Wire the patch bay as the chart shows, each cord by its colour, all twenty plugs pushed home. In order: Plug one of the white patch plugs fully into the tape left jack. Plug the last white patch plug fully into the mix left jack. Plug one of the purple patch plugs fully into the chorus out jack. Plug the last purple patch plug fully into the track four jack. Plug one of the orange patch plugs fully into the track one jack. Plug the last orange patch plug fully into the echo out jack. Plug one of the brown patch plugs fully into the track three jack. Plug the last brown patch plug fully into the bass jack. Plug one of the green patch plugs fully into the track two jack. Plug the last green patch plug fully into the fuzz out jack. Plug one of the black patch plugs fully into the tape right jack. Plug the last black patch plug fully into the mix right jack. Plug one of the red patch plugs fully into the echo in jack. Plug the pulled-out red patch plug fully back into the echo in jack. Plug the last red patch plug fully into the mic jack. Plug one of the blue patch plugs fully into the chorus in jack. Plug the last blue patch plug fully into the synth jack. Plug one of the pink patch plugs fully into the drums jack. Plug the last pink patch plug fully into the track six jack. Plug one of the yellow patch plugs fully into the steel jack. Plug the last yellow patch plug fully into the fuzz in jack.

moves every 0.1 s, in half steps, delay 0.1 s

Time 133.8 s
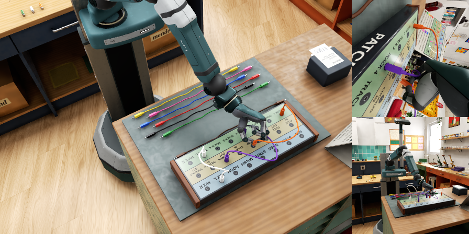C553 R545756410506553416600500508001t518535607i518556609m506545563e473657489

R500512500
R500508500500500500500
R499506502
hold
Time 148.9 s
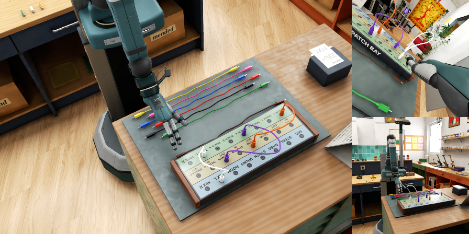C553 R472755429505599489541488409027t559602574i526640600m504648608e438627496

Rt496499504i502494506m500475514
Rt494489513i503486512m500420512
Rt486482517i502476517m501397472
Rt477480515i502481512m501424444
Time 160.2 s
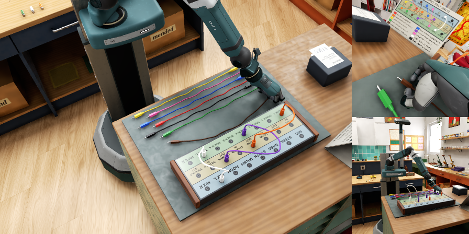C553 R570779475514598516575500434012t517528606i518566607m506543575e488661508

hold
hold
Rt500504500i500496500
hold
Ri500496500
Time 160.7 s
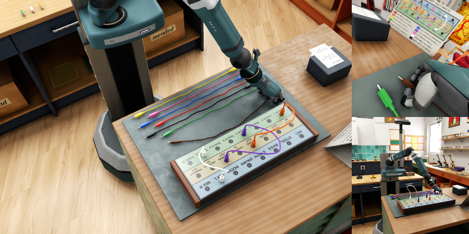C553 R570779475514598516575500433010t517529606i518565607m506543574e488661508

Rt500503500i500495500
hold
Ri500495500
Rt501502500i501495500
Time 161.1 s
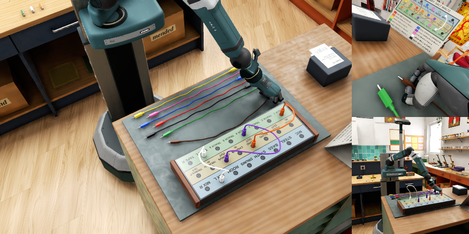C553 R570779475514598516575500433004t517533606i518559608m506543574e488661508

Rt500500499i500498499
Rt501504498i501496497m500500497
R499502502t501508496i502492495
Rt501509495m500500497
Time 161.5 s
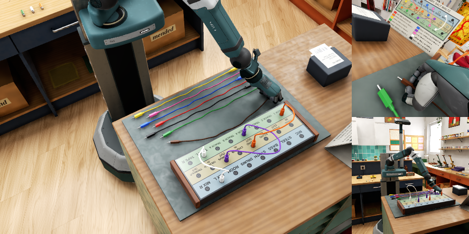C553 R570779475514598516575500433002t518533606i519558607m506543573e488661508

Rt501510496i501491496m500500497
Rm500500497
Rm500500497
R500500500i502490495m500500497
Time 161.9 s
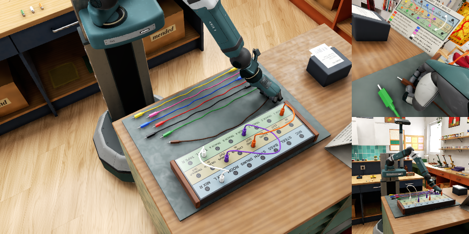C553 R570779475514598516575500434001t517535606i518557607m506544569e488661508

R500496500m500500497
R500490500
R500478500i501492496m500500497
R498470499
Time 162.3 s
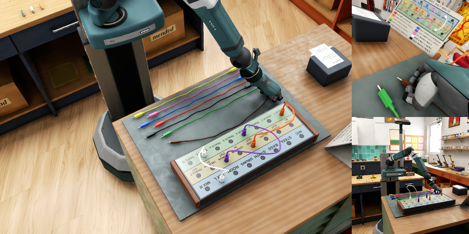C553 R570778475514598516575500434000t517535606i519557608m506544566e487659508

R498478499t501510495i502491495m500501498
Rt501511495i502489494
hold
hold
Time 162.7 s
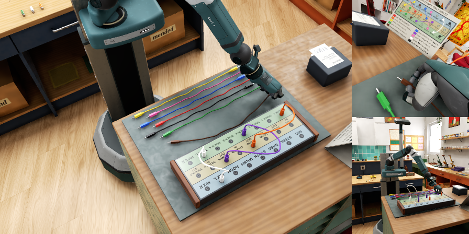C553 R570774475514598516575500433001t518535606i518557608m506544563e486657509

R491470499497498500500
R480438493
R464412489493496500500
R447402485487492501500
